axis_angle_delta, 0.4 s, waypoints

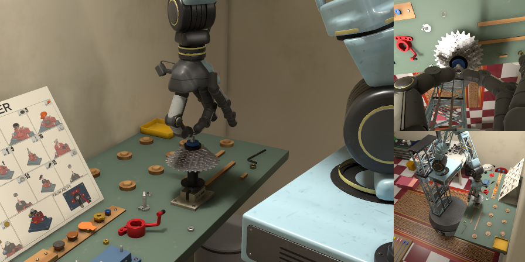R 524 -76 172, -1 0 -100, 0 -100 0, 12, tips 0 -20 158, 30 112 166, 0 15 160, -30 111 167. Camera -206 791 618, 60 -72 -36, -77 -64 0

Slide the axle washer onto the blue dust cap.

position: 0.0 0.0 -0.8; rotation: -0.97 -0.24 0.00 0.7; gripper: 0.0; thumb: 0.0 0.3 -0.1; index: 0.0 0.0 0.0; middle: 0.0 -0.4 -0.2; ring: 0.0 0.0 0.0
